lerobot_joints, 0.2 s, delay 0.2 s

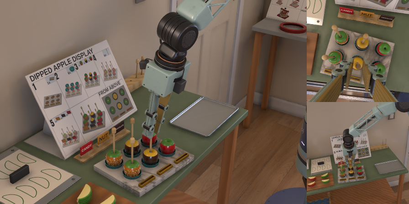R joints -37 37 92 -15 47 77, 748 452 152, 18 -11 -98, -50 -87 0, 25. Torso joints 39. Base. Camera 687 1727 918, 4 -88 -47, -100 -6 3
{"j1.pos": -36.6, "j2.pos": 36.5, "j3.pos": 92.2, "j4.pos": -15.4, "j5.pos": 47.5, "j6.pos": 76.6, "grip.pos": 14, "t1.pos": 38.6, "forward.pos": 0.0, "left.pos": 0.0, "turn_left.pos": 0.0}

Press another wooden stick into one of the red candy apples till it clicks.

{"j1.pos": -36.5, "j2.pos": 35.3, "j3.pos": 91.4, "j4.pos": -14.9, "j5.pos": 49.4, "j6.pos": 75.8, "grip.pos": 14, "t1.pos": 38.8, "forward.pos": -0.1, "left.pos": 0.0, "turn_left.pos": 0.0}
